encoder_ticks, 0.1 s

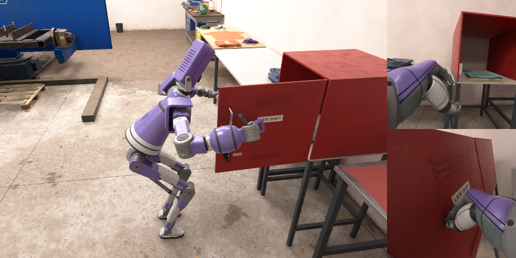R joints 121 99 -71 93 154 -75 -6, 409 -366 1062, -15 82 -55, 95 27 14, 0, tips 15 41 124, 21 51 126, 4 50 125, -12 51 122. L joints -10 64 35 127 71 -13 37, 485 305 883, 51 -60 -62, -85 -23 -47, 47, tips 15 -16 124, 21 -78 125, 4 -78 125, -12 -78 122. Torso joints 290. Base. Camera -46 -1531 1742, 13 86 -50, 99 -15 0
3421,3171,1243,3103,3805,1197,1985,0,15,41,124,21,51,126,4,50,125,-12,51,122,1933,2774,2446,3491,2851,1898,2467,47,15,-16,124,21,-78,125,4,-78,125,-12,-78,122,290,0,0,2048

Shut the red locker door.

3420,3180,1247,3151,3799,1233,1981,0,15,45,123,21,48,125,4,49,125,-13,51,122,1934,2774,2446,3490,2851,1899,2467,46,15,-16,124,21,-77,125,4,-77,125,-12,-78,122,290,0,0,2048
